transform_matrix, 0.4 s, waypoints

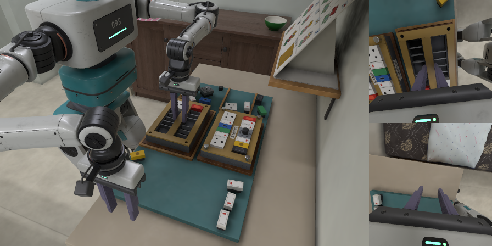R 410 -429 100, 1 0 -100, -100 -3 -1, 50. L 376 -18 71, 0 0 -100, -100 -3 0, 24. Base. Camera 683 -689 658, -30 71 -64, 92 39 0
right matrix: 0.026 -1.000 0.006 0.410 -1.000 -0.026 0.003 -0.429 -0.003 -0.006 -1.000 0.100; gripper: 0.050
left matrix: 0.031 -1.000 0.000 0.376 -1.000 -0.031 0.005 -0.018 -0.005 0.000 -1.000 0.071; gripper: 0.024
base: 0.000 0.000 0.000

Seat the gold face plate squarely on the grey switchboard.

left matrix: 0.031 -1.000 -0.001 0.377 -1.000 -0.031 0.005 -0.018 -0.005 0.001 -1.000 0.069; gripper: 0.036
